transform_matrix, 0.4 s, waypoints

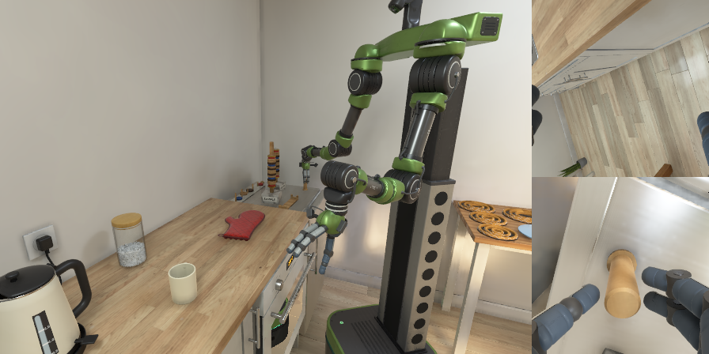R 174 -774 921, 0 0 -100, 13 99 0, 35, tips 0 -26 145, 12 26 146, -12 27 146. L 583 463 1096, 61 29 -74, -66 -32 -68, 126, tips 0 75 145, 12 -74 147, -12 -74 147. Base. Camera 816 1083 1513, -18 -94 -28, -98 19 -1
right matrix: -0.991 0.135 0.005 0.174 0.135 0.991 -0.001 -0.774 -0.005 -0.001 -1.000 0.921; gripper: 0.035; thumb: 0.000 -0.026 0.145; index: 0.012 0.026 0.146; middle: -0.012 0.027 0.146
left matrix: 0.435 -0.662 0.610 0.583 -0.900 -0.321 0.293 0.463 0.002 -0.677 -0.736 1.096; gripper: 0.126; thumb: 0.000 0.075 0.145; index: 0.012 -0.074 0.147; middle: -0.012 -0.074 0.147
base: 0.000 0.000 0.000

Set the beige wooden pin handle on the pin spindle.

right matrix: -0.991 0.134 0.004 0.174 0.134 0.991 -0.005 -0.773 -0.005 -0.004 -1.000 0.905; gripper: 0.004; thumb: 0.000 -0.016 0.144; index: 0.012 0.017 0.146; middle: -0.012 0.017 0.145
left matrix: 0.435 -0.662 0.611 0.583 -0.900 -0.321 0.294 0.464 0.001 -0.678 -0.735 1.096
